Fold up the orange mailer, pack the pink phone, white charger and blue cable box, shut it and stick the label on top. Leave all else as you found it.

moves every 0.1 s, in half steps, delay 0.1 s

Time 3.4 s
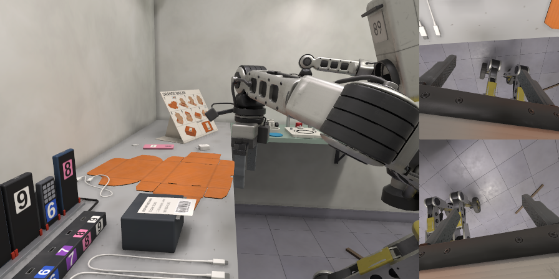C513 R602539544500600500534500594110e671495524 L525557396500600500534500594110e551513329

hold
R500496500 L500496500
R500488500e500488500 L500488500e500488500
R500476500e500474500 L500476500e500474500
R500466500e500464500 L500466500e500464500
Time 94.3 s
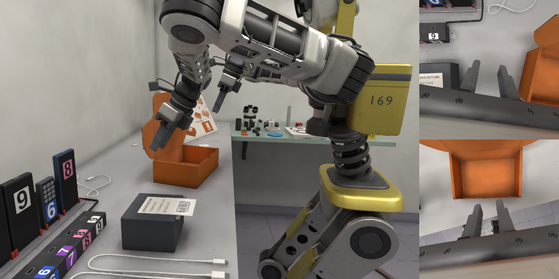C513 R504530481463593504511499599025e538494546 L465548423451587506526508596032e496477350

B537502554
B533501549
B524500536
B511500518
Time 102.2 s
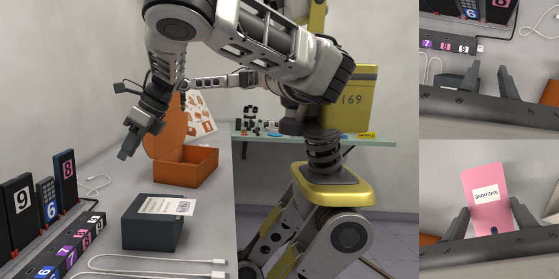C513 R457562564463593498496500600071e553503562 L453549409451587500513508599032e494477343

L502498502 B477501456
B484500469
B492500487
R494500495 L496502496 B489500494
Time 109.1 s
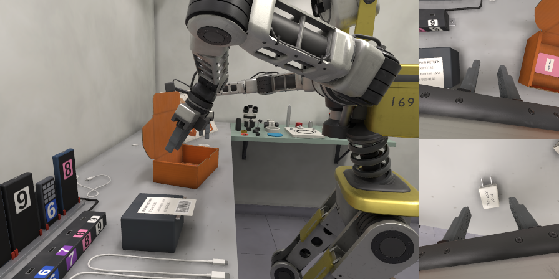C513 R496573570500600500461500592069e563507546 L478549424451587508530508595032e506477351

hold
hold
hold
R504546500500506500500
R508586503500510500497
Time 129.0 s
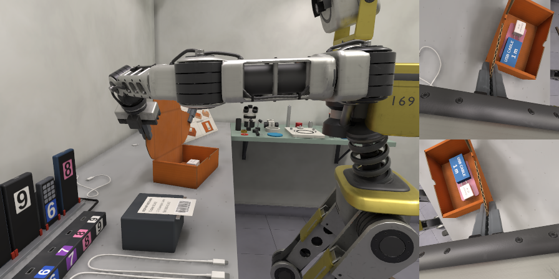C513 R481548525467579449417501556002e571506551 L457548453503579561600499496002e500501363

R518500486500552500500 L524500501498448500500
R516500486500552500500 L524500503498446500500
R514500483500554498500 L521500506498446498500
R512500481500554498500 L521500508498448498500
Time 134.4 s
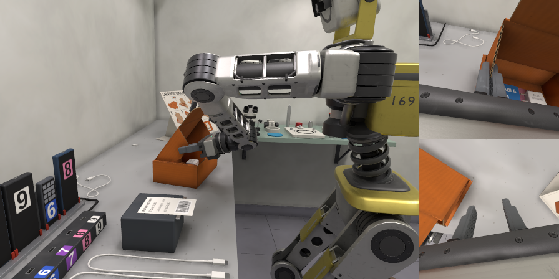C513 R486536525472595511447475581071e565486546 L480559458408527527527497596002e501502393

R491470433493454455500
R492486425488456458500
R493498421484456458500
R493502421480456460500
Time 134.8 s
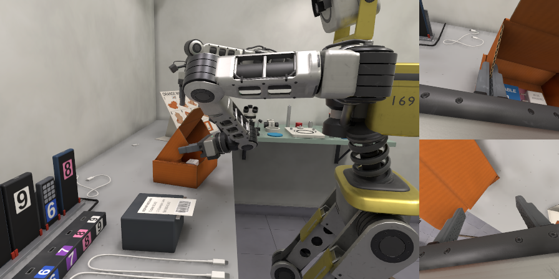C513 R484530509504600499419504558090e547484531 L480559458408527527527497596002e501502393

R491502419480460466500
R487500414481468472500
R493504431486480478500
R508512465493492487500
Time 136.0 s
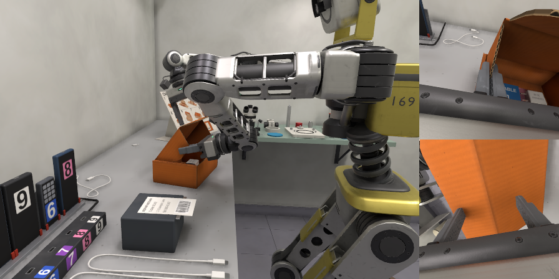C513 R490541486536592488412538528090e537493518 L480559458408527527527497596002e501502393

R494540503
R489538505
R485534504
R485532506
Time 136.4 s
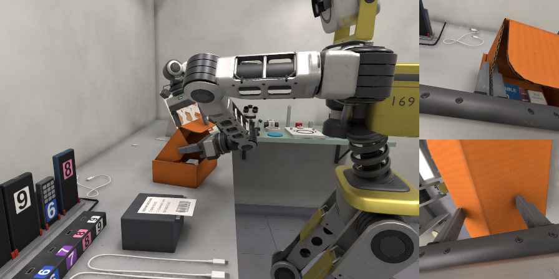C513 R489548486536592488412538528090e536496517 L480559458408528527527497596003e500502393

R485532506
R485530506
R487524507
hold
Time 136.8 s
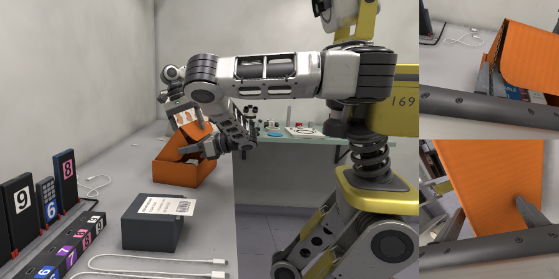C513 R486552487536593488412538528090e535498514 L480559458408528526527497596002e500502393

R498512504
hold
hold
hold
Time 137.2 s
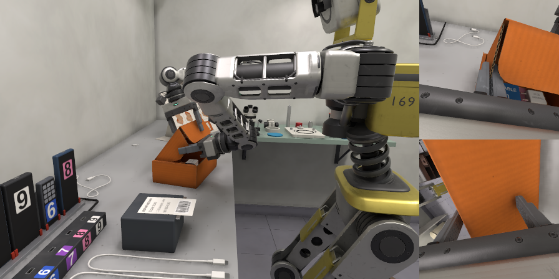C513 R485553488536593488412538528090e535498514 L480559458408528527527497596002e500502393

R500508502 L500498500502500500526
hold
hold
hold
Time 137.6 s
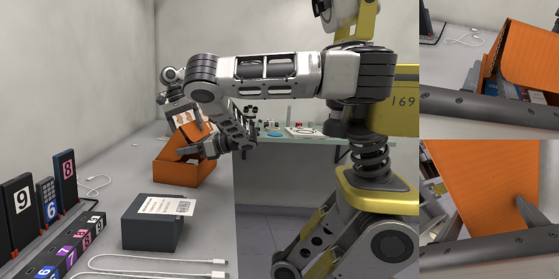C513 R485553488536593488412538528090e535498514 L480559458408528527527497596028e500502392

L521496496
L556490486
R500514502504500504500 L554494462e499502494
R500520504505498513500 L514514431
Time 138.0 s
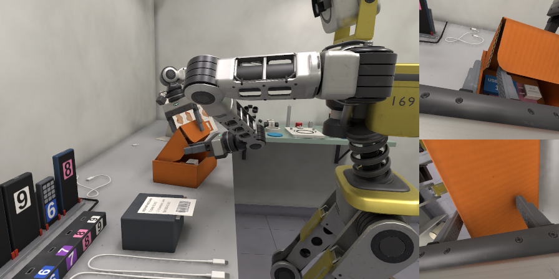C513 R486553488534593489411536529090e535498515 L488557454408528527527497596028e500503392

R502526504506496519500 L485520434
R504526502506498517500e518496536 L490512467e496508467
R508524501504500517500e519494532 Le499506490
R508526501504500517500
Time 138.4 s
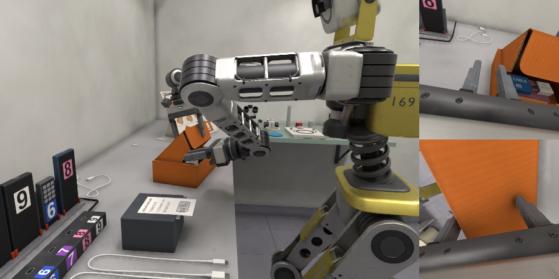C513 R487557487522597493407523528090e539497522 L487560445408528527527496596028e499503385

R508528501506500517500
R508528503506500517500 L498502500
R506528503504500515500
R506528503506500517500
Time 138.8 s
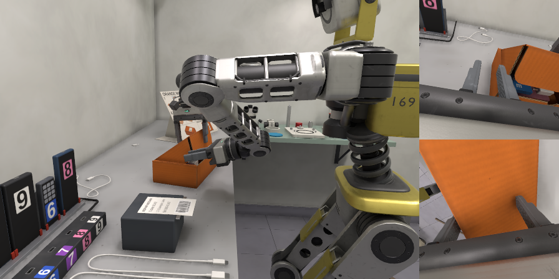C513 R488561487507600497405508529090e543497528 L487560445408528527527497596028e499503385

R504530502506500519500
R504530502506500519500
R506522503503500506508
R510512501496500483500
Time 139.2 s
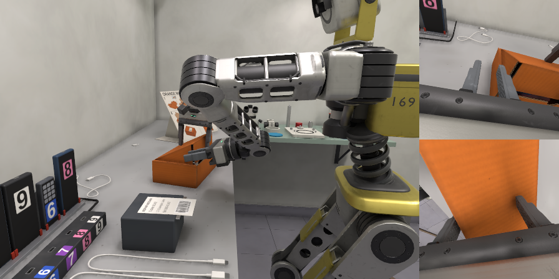C513 R489564487493600502404493529091e546497532 L486560445408528527527497596028e499503385

R516506500492500467517
R516504498490500463500
R512504497490500465500
R508508499491500471500
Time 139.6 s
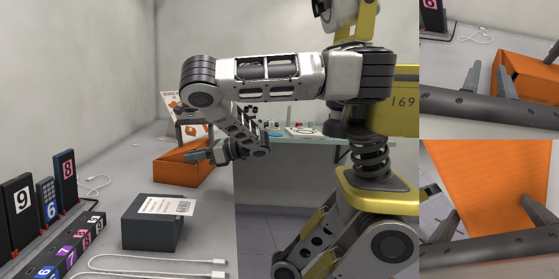C513 R491564486516599495406517528108e543499528 L486560445408528527527497596028e499503385

R498512502496500483468
R483522506502500500500e490504485
R479526508504500515470
R487524505506500521500
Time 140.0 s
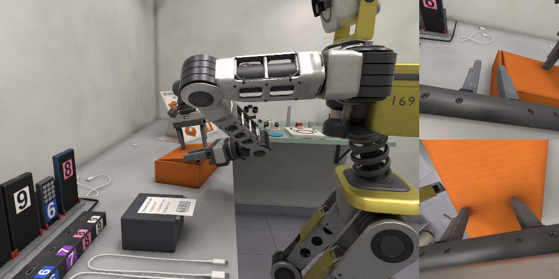C513 R489566487516599495406517528071e541500526 L486560445408528527527497596028e499503385

R498520504508502523500
R508512501508502523500
R512510499506500517500
R506512499
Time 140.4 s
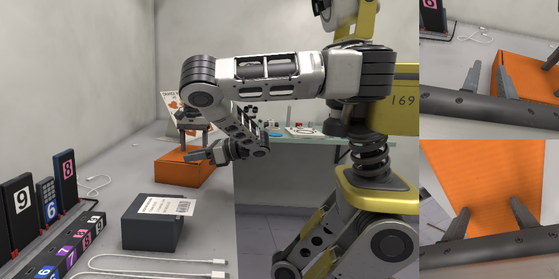C513 R490569487500600500404500529072e545500531 L486560445408528527527497596028e499503385

R500514498
hold
R500488500
R500458500
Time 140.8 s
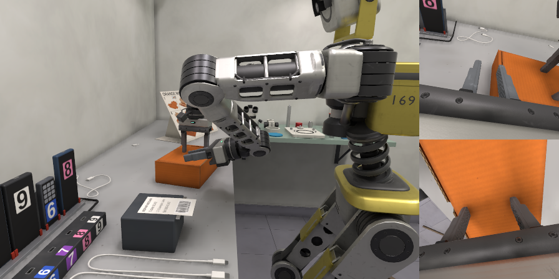C513 R490569487500600500404500529072e545500531 L486560445408528527527497596028e499503385

R500448500e504470504 Le500502500
R500470500
hold
hold
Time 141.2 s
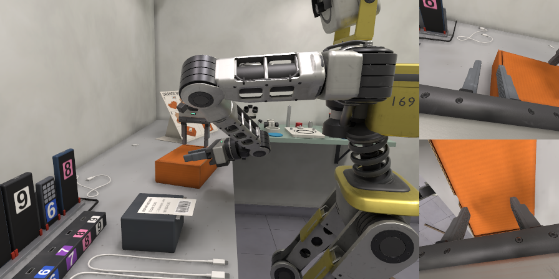C513 R490562487500600500404500529072e546496531 L486560445408528527527497596028e499503385

hold
hold
hold
R500502500
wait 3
L510498467477504512500e498502486
L520494432453506523500e498514468
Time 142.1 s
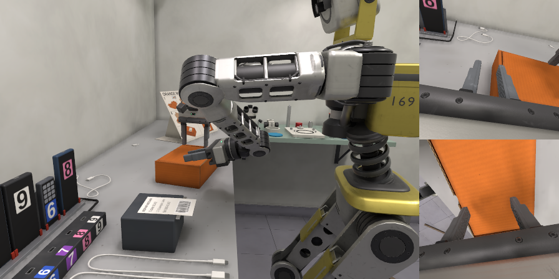C513 R490562487500600500404500529072e546496531 L487560442407527526528504596028e499504384

R500500498 L523494418445506524500e498516460
L523494422447506522500e505542434
L522494432451504521500e520586390
L517496437458502518500e537594381
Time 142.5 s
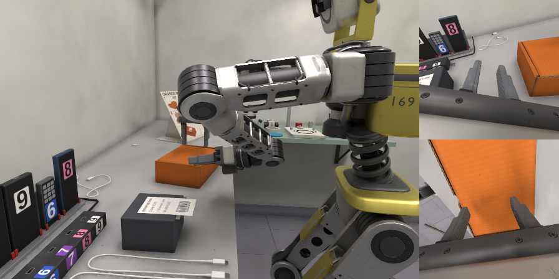C513 R490562487500600500404500529072e546496531 L492558426404520521528546584028e501514368

R500498500 L515494435458500520500e543570398
L520492432451500521500e546552408
L522494424445500520500e550536411
L525494420443500520500e551522417
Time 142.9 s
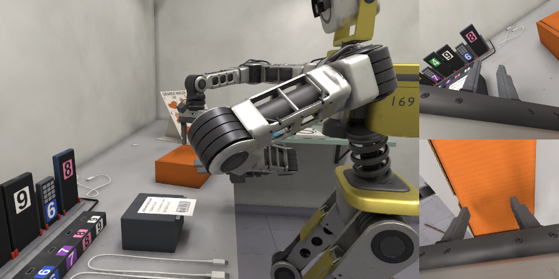C513 R490562487500600500404500529072e546496531 L496557410402513515520576562028e511526346

L525494420443498520500e551510423
L521498422442496518500e554504425
L521500422442496518500e560498426
L525494420444494516500e567490425
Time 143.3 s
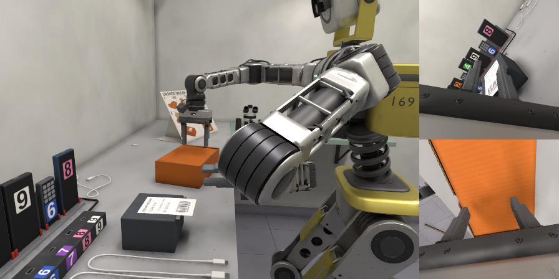C513 R490562487500600500404500529072e546496531 L502556392401504509507597523028e523527329

L524488430450494513500e564482435
L512490461473496507500e536486464
L503496490492500503500
hold
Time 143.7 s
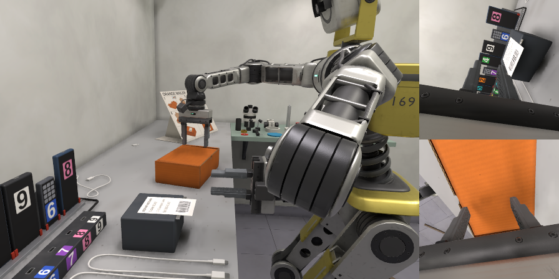C513 R490562487500600500404500529072e546496531 L505554383400500506500600500028e532524320

hold
L492542501e507524507
L482578502500498500500e517544510
L460572502e517534506
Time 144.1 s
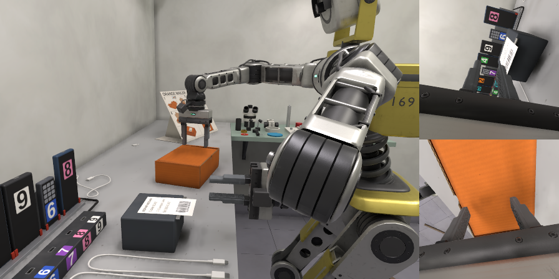C513 R490562487500600500404500529072e546496531 L503563383400500506500600500028e534529321

L441548502e506512505
L448524500
L468508500
L486500500
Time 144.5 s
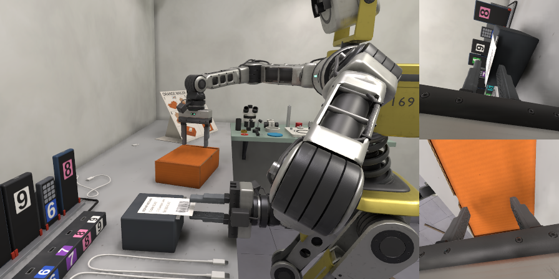C513 R490562487500600500404500529072e546496531 L492570384400500506500600500028e534530322

hold
hold
L500500500500498500496
hold
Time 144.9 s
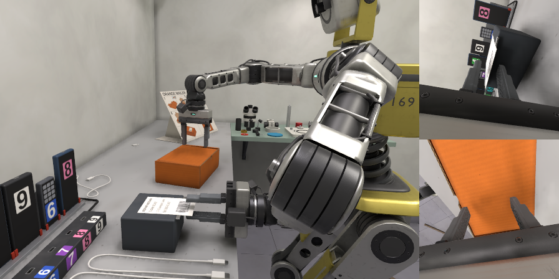C513 R490562487500600500404500529072e546496531 L492569384400500505500600500024e534530322

L500500500500500500496
hold
L500500500500500500496
hold
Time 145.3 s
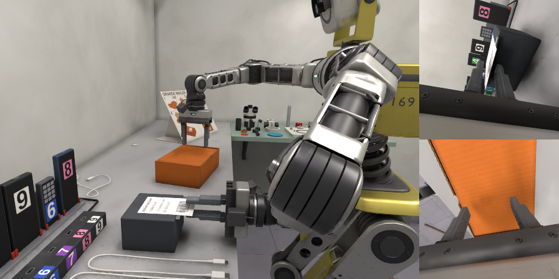C513 R490562487500600500404500529072e546496531 L492569384400500505500600500016e534530322

L500500500500500500496
hold
L500500500500500500497
hold
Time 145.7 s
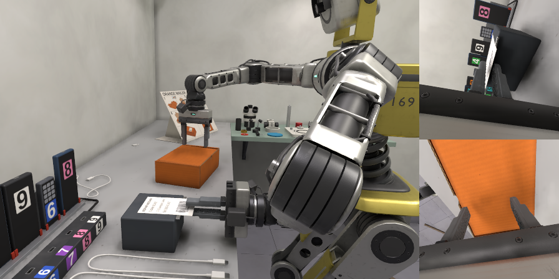C513 R490562487500600500404500529072e546496531 L492569384400500505500600500009e534530322

L500500500500500500497
hold
L500500500500500500497
L502492500
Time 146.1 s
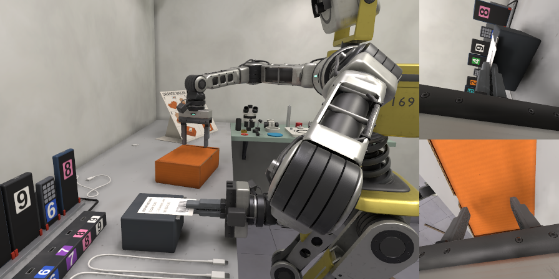C513 R490562487500600500404500529072e546496531 L492569384400500505500600500000e534530322

L506484501
L514470500
L522458498
L528448499
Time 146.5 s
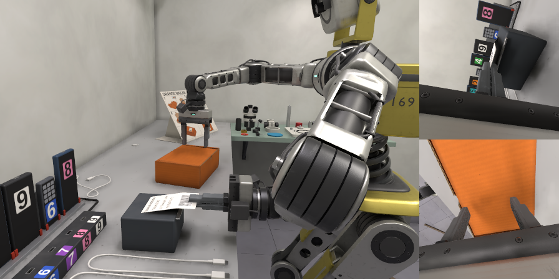C513 R490562487500600500404500529072e546496531 L495563383400500505500600500000e535528320

L532448498
L522466498
L508488499
hold
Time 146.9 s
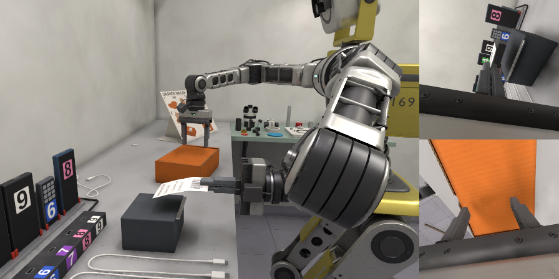C513 R490562487500600500404500529072e546496531 L499556383400500505500600500000e537525317

hold
R479474510500500500460 L499482546503504508500
R456450519500500500460 L500460591506506519500e476570554
R447442522500500500460 L503434603513506530500e493586562
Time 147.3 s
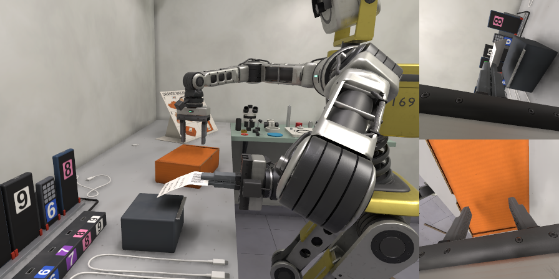C513 R485557489500600500404500529036e544494530 L499551393401493507493600502000e534533323

R453446521500498500478 L509418598520508538500e509588563
R472466513 L514418594524508539500e512584570
R491490505 L514434592525508531500e501570581
L506464595519510514500e488552589
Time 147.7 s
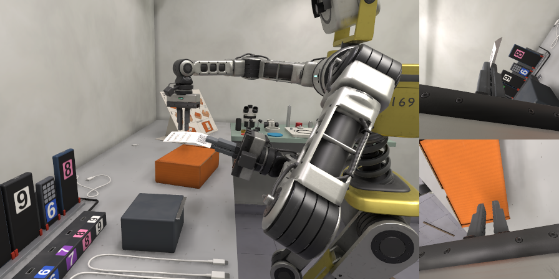C513 R479549492500600500404500528014e542491526 L502535414406466509468593520000e535551339

L497496602508510497500e484542591
L486532609494510479500e490534591
L482560613482510466500e496530588
L484576613472510461500e503526587
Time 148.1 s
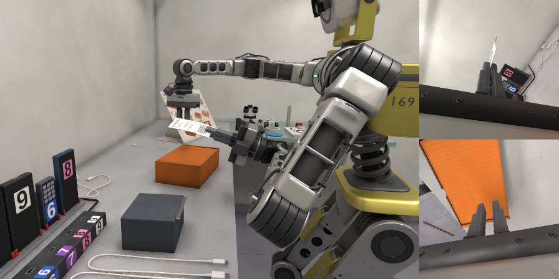C513 R479549492500600500404500528014e542491526 L499540438403479515482596519000e533559360

L490582612468508460500e506520589
L496566608471508467500e506512589
L499544604479508476500e505504587
L499522602488508485500e503496585
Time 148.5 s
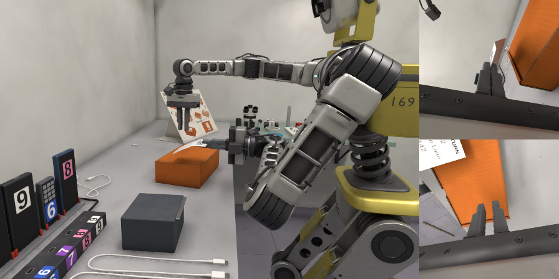C513 R479549492500600500404500528014e542491526 L498553462403506522506600500000e535562380

L499508602495510491500
L499502602498508496500
L500500595498508498500
L500502558
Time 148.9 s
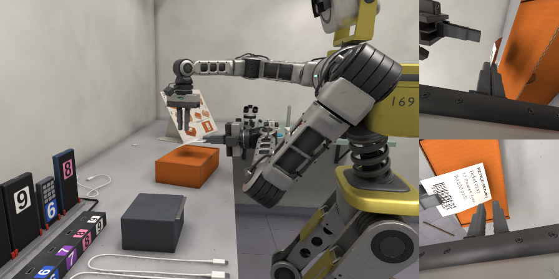C513 R479549492500600500404500528014e542491526 L498554484404510527509600497000e537559399

L500502518500502498500
L498502500
hold
hold
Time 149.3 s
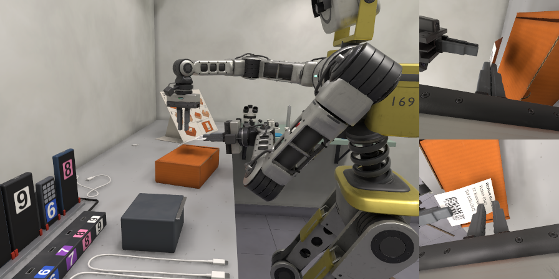C513 R479549492500600500404500528014e542491526 L498554486405510528510599497000e537559401

hold
R500518500 L500522500
R500536500 L500542500
R500544500 L500548500
R500544500 L500542500
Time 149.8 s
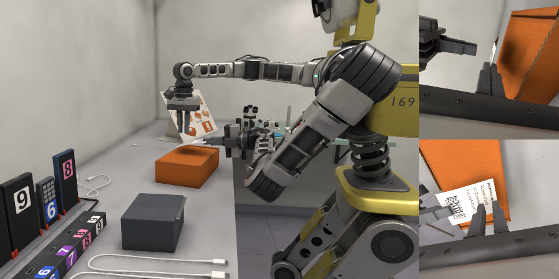C513 R479554492500600500404500528014e542494526 L497560486405510528510599497000e539560400

R500550500 L500530500
R500552500 L500520500
R500544500e498514498
R498536500 Le494498499
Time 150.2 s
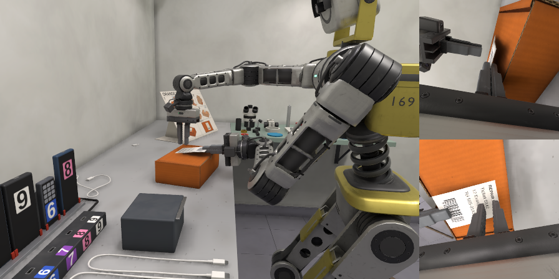C513 R479565492500600500404500528014e541499526 L497566486405510528510599497000e540561399

R498526500
R500520500
R502512500
L500500500500500500513
